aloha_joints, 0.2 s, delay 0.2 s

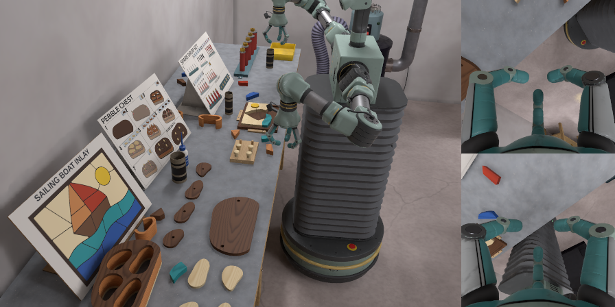R joints 129 68 -100 116 -116 136 -16, 360 -359 225, 0 0 -100, -97 -26 0, 55, tips 0 -35 137, 31 18 137, -31 18 137. L joints 124 92 -102 120 -133 139 -128, 304 475 134, 1 -1 -100, -26 -97 1, 32, tips 0 24 133, 21 -12 132, -20 -12 133. Torso joints 326. Base. Camera 347 1820 981, 10 -83 -55, -99 -11 0
[2.158, 1.599, -1.778, 2.096, -2.314, 2.427, -2.230, 0.22, 0.000, 0.024, 0.133, 0.021, -0.012, 0.132, -0.020, -0.012, 0.133, 2.259, 1.191, -1.751, 2.030, -2.025, 2.377, -0.277, 0.39, 0.000, -0.035, 0.137, 0.031, 0.018, 0.137, -0.031, 0.018, 0.137, 0.326, 0.000, 0.000, 0.000]

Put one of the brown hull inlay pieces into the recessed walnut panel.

[2.145, 1.631, -1.731, 2.019, -2.439, 2.543, -2.380, 0.23, 0.000, 0.024, 0.133, 0.021, -0.013, 0.132, -0.021, -0.012, 0.133, 2.259, 1.191, -1.751, 2.030, -2.026, 2.377, -0.277, 0.39, 0.000, -0.035, 0.137, 0.031, 0.018, 0.137, -0.031, 0.018, 0.137, 0.326, 0.000, 0.000, 0.000]
